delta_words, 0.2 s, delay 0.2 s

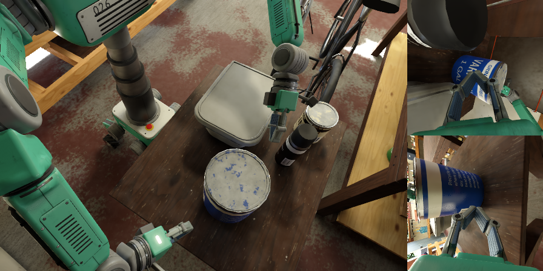R -27 629 68, 68 59 43, -47 81 -36, 0. L 215 557 295, -13 61 -78, 11 -78 -62, 0. Camera 736, 2 88 48, 100 -2 0

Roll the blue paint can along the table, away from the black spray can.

R right 7 up 2 near 5 tipaway 1 cw 1 L right 3 down 1 near 7 tipright 2
